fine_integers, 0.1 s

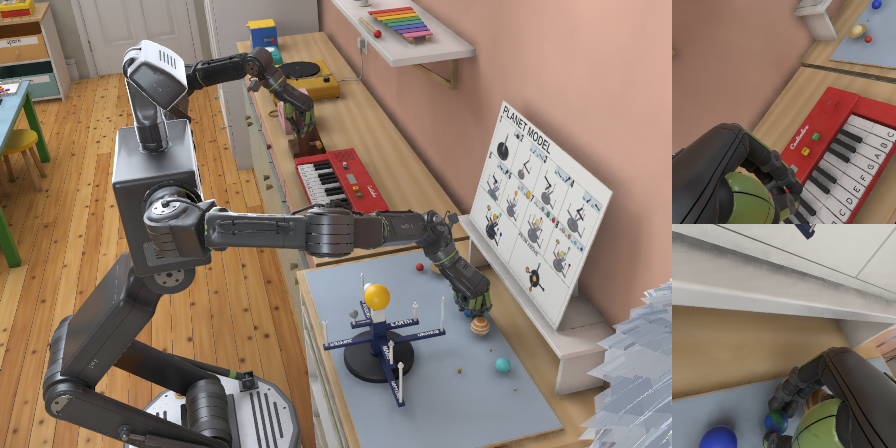R 646 -302 812, 0 0 -100, 71 -71 0, 17, tips 15 29 125, 24 60 126, 6 62 125, -10 40 65, -21 39 59. L 390 313 1014, 0 0 -100, -91 42 0, 0, tips 15 -43 124, 24 -51 125, 5 -51 125, -10 -41 61, -22 -40 55. Base. Camera 134 -1364 1802, 17 82 -54, 97 -23 -5
64586,-30207,81184,-29001,-11995,-18,1695,1469,2917,12454,2378,6034,12590,615,6191,12514,-962,4021,6502,-2148,3943,5873,39046,31277,101440,-16920,26464,18,0,1490,-4255,12382,2354,-5104,12532,548,-5061,12470,-965,-4129,6063,-2164,-4025,5510,0,0,0

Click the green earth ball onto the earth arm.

64583,-30247,81684,-29002,-11995,-18,129,1570,4069,12164,2267,5378,12335,613,5827,12329,-961,3998,6219,-2040,3938,5623,39054,31284,101437,-16913,26453,9,24,1514,-4521,12304,2363,-4864,12493,629,-4855,12411,-971,-4130,6061,-2070,-4010,5441,3,-3,0
